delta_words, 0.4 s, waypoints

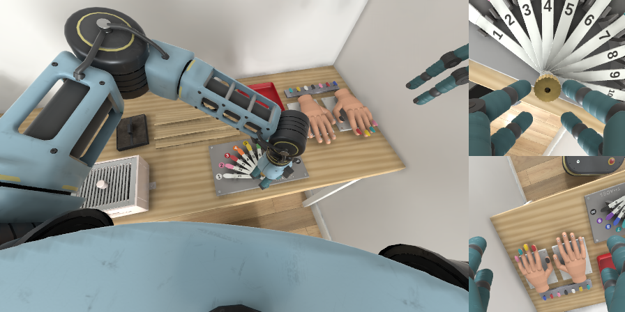R 383 214 229, 0 100 0, -99 0 11, 112, tips 19 -66 131, 19 66 131, -19 66 131, -19 -66 131. L 101 492 183, 0 100 0, 80 0 60, 29, tips 19 22 131, 19 -23 131, -19 -22 131, -19 23 131. Base. Head 6 63. Camera 1377, 0 89 45, 100 0 0

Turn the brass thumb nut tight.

R right 0 L right 7 away 18 ccw 62t500500500i500501500m500500500r500500500 B500500500
